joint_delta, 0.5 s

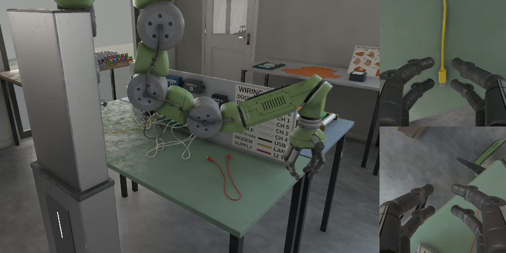R joints 49 -15 64 60 56 -142 -129, 353 -503 186, 0 0 -100, -72 70 0, 24, tips 19 -20 147, 18 20 147, -18 20 147, -18 -20 147. L joints 59 2 56 22 29 -97 36, 321 596 46, 0 0 -100, -42 -91 0, 24, tips 18 20 146, 18 -20 146, -18 -20 147, -18 20 147. Torso joints 824. Base. Camera -490 -784 665, 70 61 -37, 65 -76 0

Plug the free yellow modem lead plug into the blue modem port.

R500499500500500500500501t500501500i500501500m500500500r500500500 L500540425486473568473501t500500500i500500500m500500500r500500500 B500500500
